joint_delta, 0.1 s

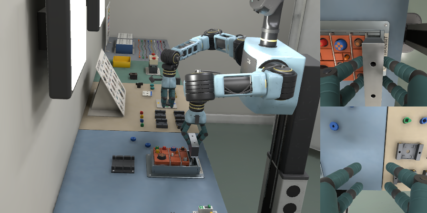R joints 82 77 -93 123 -97 82 -45, 387 -301 1050, -1 0 -100, 3 -100 0, 37, tips 19 -27 131, 19 27 131, -19 26 131, -19 -26 131. L joints 90 14 -111 117 -100 72 -75, 299 -10 1001, 0 0 -100, -100 0 0, 22, tips 19 18 130, 19 -20 130, -19 -20 130, -19 19 130. Torso joints 845. Base. Camera 567 1490 1722, -8 -93 -36, -100 6 6

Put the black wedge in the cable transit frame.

R500500500500500500500501t500501500i500500500m500500500r500500500 L496493495493496500502485t500478490i500536480m500534480r500466480 B500500500
